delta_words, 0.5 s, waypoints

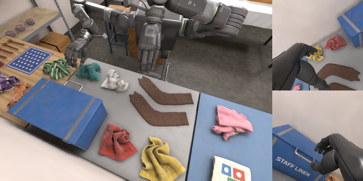R -311 492 483, -22 79 -57, -28 -61 -74, 32, tips 15 23 124, 21 70 126, 4 71 125, -12 71 122, -28 73 109. L 32 373 397, 0 100 0, 25 0 97, 96, tips 15 12 123, 21 -106 124, 4 -106 125, -13 -107 122, -28 -104 102. Base. Camera 1514, 0 84 54, 100 0 0

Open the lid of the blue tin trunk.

R left 4 down 44 near 39 tipnear 11 cw 1 tipleft 5 close 1t500500500m500500500r500500500l500500500 L right 0 tipaway 0 B500500500
